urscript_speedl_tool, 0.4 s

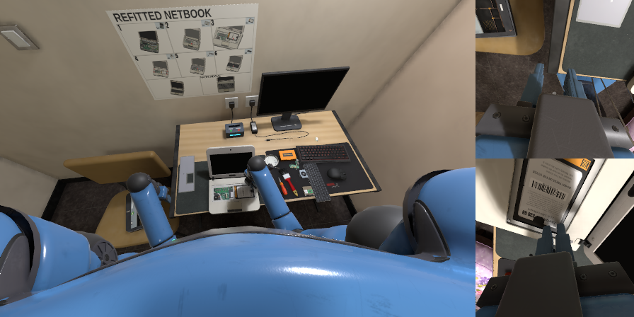R 77 817 307, 0 100 0, -60 0 80, 9. L -348 759 207, -1 100 0, 100 1 7, 34. Base. Head -5 60. Camera 1614, 0 87 50, 100 0 0

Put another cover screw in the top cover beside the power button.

speedl(in_tool([0.007, 0.003, 0.001, 0.01, -0.02, 1.23]), a=5) # right
rq_move(230) # right
speedl(in_tool([0.000, 0.000, 0.000, 0.00, 0.00, 0.00]), a=5) # left
rq_move(162) # left
set_base([0.000, 0.000, 0.000])
set_head([0.00, 0.00])
